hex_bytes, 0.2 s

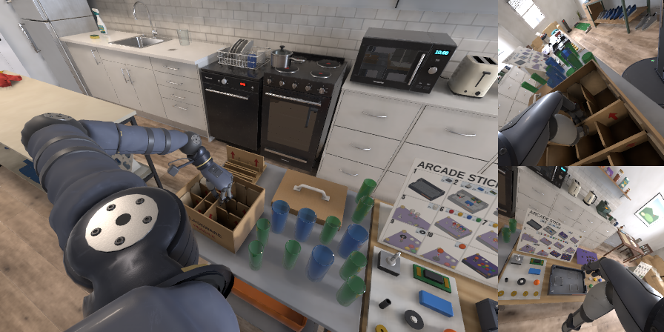R 452 203 -26, 0 100 0, 81 0 58, 96, tips 15 -12 123, 21 106 124, 4 106 125, -13 107 122, -28 104 102. L -99 577 465, 0 100 -2, -88 1 48, 0, tips 15 -38 125, 25 -52 126, 7 -54 125, -10 -42 57, -21 -41 52. Base. Head 54 42. Camera 1473, 0 67 74, 100 0 0

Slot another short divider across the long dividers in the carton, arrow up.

8008008008008008000008008008008008008008008008008008008008008008007FD800870800800800FFB800800800800800800800800800800800800800800800800800800800800
